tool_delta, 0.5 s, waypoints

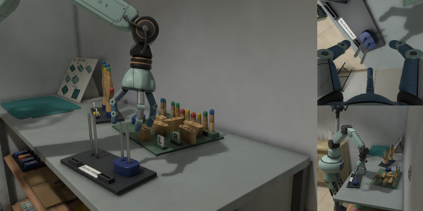R -75 222 764, -15 98 -15, 95 11 -28, 101, tips 0 -59 147, 50 29 147, -51 29 147. Base. Camera 372, -1 22 97, 100 3 0

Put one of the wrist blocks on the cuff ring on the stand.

R547484463499505522470t500513500i484490500m516490500 B500500500
